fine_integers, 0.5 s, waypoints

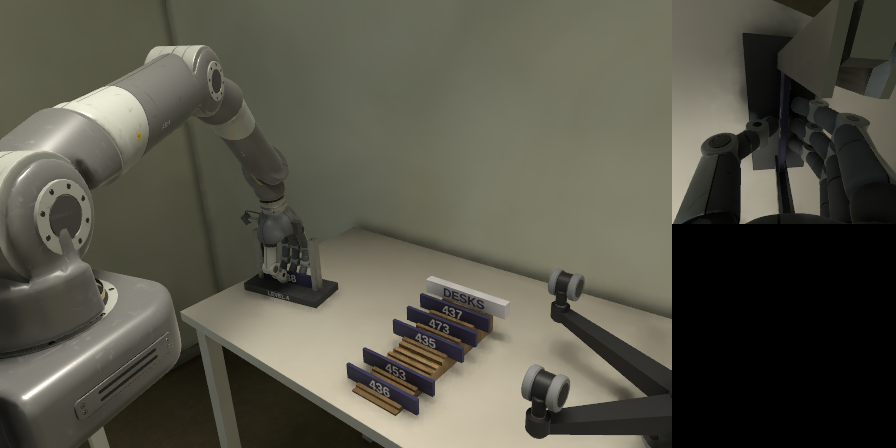R 770 194 52, 13 0 -99, 99 -8 13, 14, tips 0 -20 175, 30 18 178, 0 17 178, -30 17 178. Base. Camera -210 -495 652, 81 45 -38, 45 -89 -8
76994,19443,5213,22416,20706,1456,1373,0,-1963,17533,3034,1754,17794,0,1740,17796,-3034,1736,17787,0,0,0

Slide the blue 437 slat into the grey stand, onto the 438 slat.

76707,17654,18185,22421,20637,1434,1413,0,-1987,17529,3034,1731,17789,0,1734,17791,-3034,1752,17782,18,0,2
